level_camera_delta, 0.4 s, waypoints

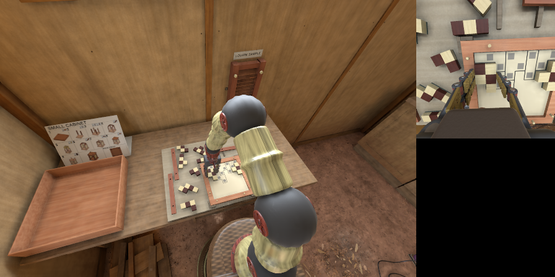R 24 912 469, -1 100 0, 97 1 25, 54. Base. Camera 965, 0 77 63, 100 0 0

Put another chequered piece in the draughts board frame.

R499501500500500499515 B500499500
